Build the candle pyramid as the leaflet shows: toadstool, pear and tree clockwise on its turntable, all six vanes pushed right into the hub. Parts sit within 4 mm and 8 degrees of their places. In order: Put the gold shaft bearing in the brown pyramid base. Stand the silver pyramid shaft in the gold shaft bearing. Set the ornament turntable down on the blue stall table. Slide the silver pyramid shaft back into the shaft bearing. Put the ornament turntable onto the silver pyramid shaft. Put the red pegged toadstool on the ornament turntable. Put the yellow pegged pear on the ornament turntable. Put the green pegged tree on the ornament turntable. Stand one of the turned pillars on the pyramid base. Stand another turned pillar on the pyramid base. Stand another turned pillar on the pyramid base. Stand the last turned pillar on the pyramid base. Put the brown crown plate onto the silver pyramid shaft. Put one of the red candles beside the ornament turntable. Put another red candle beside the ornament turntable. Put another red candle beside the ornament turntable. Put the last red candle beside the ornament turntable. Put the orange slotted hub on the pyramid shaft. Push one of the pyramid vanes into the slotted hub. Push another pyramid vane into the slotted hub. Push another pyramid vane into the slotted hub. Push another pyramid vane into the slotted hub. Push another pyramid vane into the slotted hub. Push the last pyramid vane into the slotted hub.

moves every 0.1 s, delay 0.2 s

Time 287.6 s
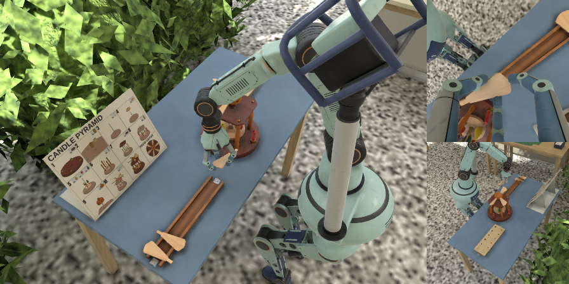C549 R509747446520596482403522513042t500471646i525514646m475514646e567636455

R536481538500459491500
R535483538501459491500
R532486539502461491500
R526490540503465492500
R519493539503470493500
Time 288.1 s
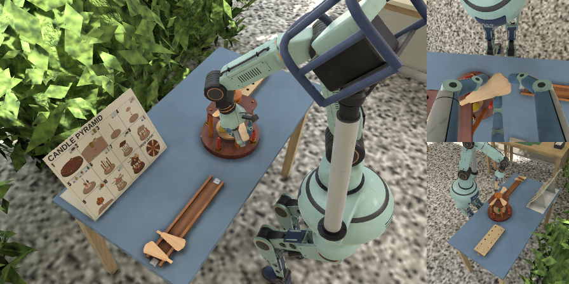C549 R531736469540591506430535438042t500471646i525514646m475514646e579631455

R508498531502481495500
R500501521502491498500
R497501513
R497500507
R498500503
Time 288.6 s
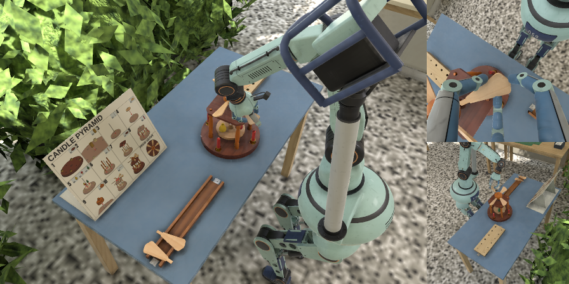C549 R536734486542588524460541418042t500471646i525514646m475514646e581630456

hold
hold
hold
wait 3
R497500500499500498500
R494499501499501497500
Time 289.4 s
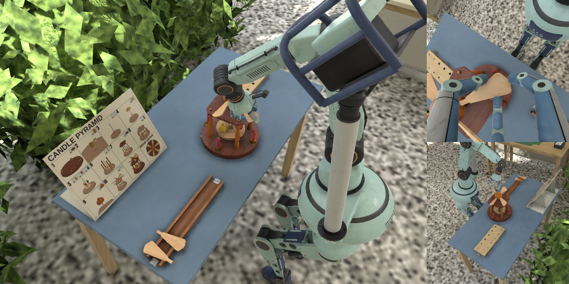C549 R536734487542587525461542418042t500471646i525514646m475514646e580631456

R494499503
R497500504
R499500507500499500500
R498500510500498500500
R498500511500497500500
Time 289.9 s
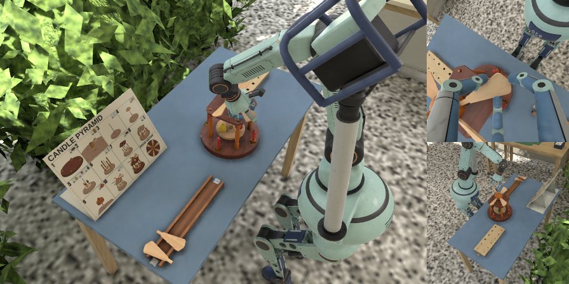C549 R534733488544587524461542418042t500471646i526514646m475514646e577632457

R498500510500496500500
R499500506t500509497m509492496
R499500503
hold
hold
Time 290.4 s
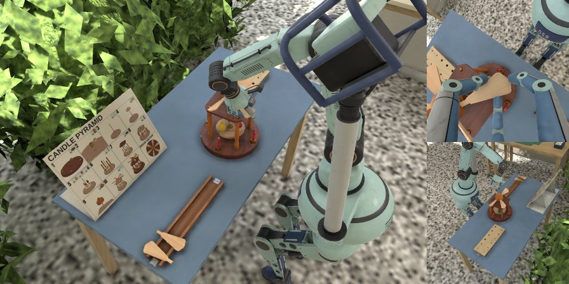C549 R533733493543587526465542416042t500472646i526514646m475514646e576632458

hold
hold
R502500496i490496497
R504500493
R506500491
R506500490
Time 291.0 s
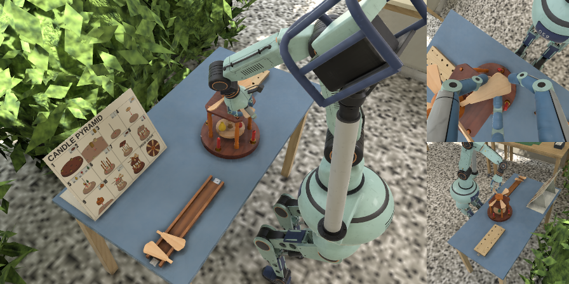C549 R533733492543587526465542416042t500472646i525515646m475514646e577632457

R505499491
R504499492
hold
R501500498i492494497
hold
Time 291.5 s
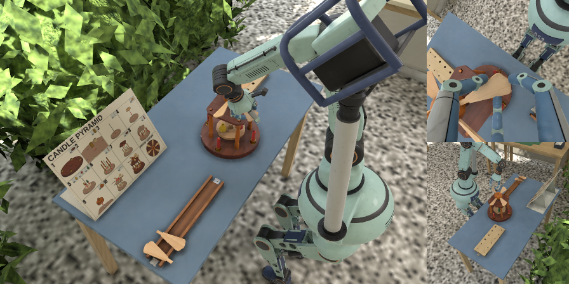C549 R536733488543587526465542416042t500472646i525515646m474514646e580631456

hold
hold
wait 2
R498500502499500499500
R497500503498501499500
R497500504
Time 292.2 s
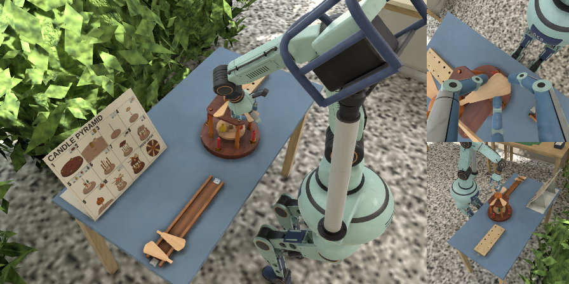C549 R536733487543587526465542416042t500471646i525515646m474514646e579631456

R497500505
R497500507
R496500508
R495500509
R495501509
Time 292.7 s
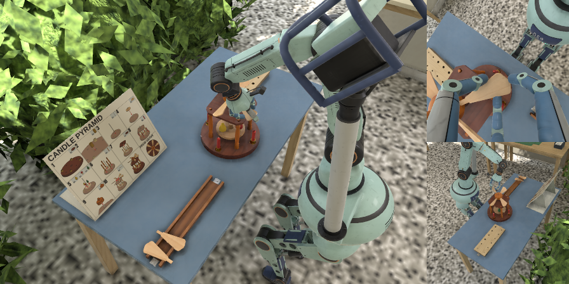C549 R534733490544587524465541416042t500471646i525515646m474514646e577632457

R496501506
hold
Ri493494498m510494497
hold
hold
